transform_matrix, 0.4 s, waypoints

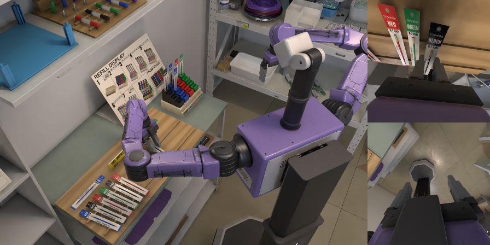R 383 -182 297, 0 0 -100, 0 -100 0, 94. L 422 374 58, -37 -19 -91, 47 -88 0, 24. Base. Camera -520 662 1265, 62 -28 -73, -43 -90 -1
right matrix: 1.000 0.001 0.001 0.383 0.001 -1.000 0.001 -0.182 0.001 -0.001 -1.000 0.297; gripper: 0.094
left matrix: 0.803 0.467 -0.370 0.422 0.426 -0.884 -0.193 0.374 -0.417 -0.003 -0.909 0.058; gripper: 0.024
base: 0.000 0.000 0.000

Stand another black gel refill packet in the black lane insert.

right matrix: 1.000 0.001 0.001 0.383 0.001 -1.000 0.002 -0.182 0.001 -0.002 -1.000 0.297
left matrix: 0.877 0.480 -0.031 0.481 0.480 -0.877 -0.006 0.319 -0.030 -0.010 -0.999 0.118; gripper: 0.015
